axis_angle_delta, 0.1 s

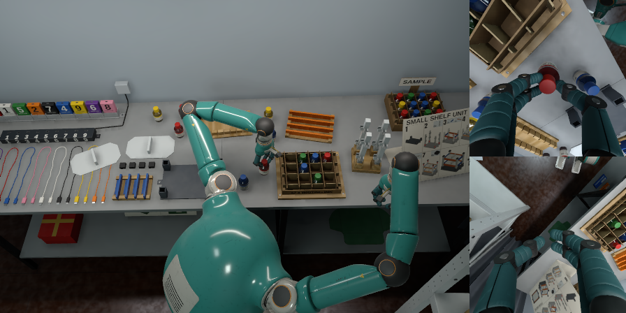R 529 -139 311, -1 -1 -100, -27 96 -1, 8, tips 0 -13 145, 12 11 146, -12 12 146. L 336 321 120, 0 0 -100, -96 -27 0, 18, tips 0 19 145, 12 -16 146, -12 -15 146. Base. Camera -169 -494 1551, 24 52 -82, 88 -48 -5

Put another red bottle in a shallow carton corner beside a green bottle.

right position: 0.0 0.0 0.0; thumb: 0.0 0.1 0.0; index: 0.0 -0.1 0.0; middle: 0.0 -0.1 0.0
left position: 1.6 -1.4 4.3; rotation: 0.14 0.98 -0.14 0.1; gripper: 0.3; thumb: 0.0 -1.0 -0.3; index: 0.0 0.8 -0.2; middle: 0.0 0.7 -0.2
base: 0.0 0.0 0.0
